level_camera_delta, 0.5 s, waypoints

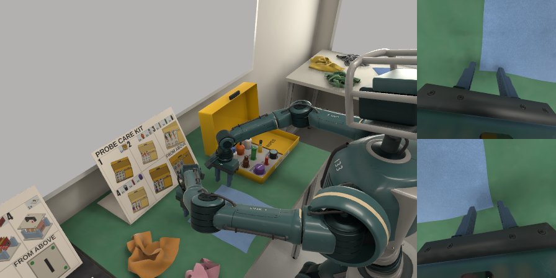R 64 916 1052, 0 100 1, -82 -1 57, 44. L -59 929 868, 0 100 1, 80 1 -60, 44. Base. Camera 1753, 0 56 83, 100 0 0

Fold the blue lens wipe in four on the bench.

R499518500501500500500 L500509500500500501500 B500501500
